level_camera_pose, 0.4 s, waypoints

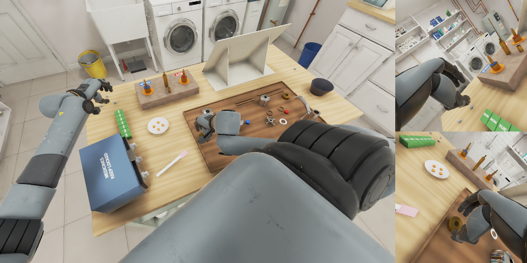R 25 580 372, -1 100 0, -47 -1 88, 47, tips 17 15 123, 26 78 125, 6 78 125, -13 40 67. L -389 486 510, 4 88 46, -8 47 -88, 32, tips 17 -23 124, 26 -71 125, 6 -71 124, -15 -71 121. Base. Head -40 57. Camera 634, 0 83 55, 100 0 0
R506645343499600500453499588047t500500500i500500500m500500500r500500500 L403621378504588546492547412032t500500500i500500500m500500500r500500500 B500500500 E500500

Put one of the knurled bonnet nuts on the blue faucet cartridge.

R507651343499600500453500588047i500501500 Lm500501500
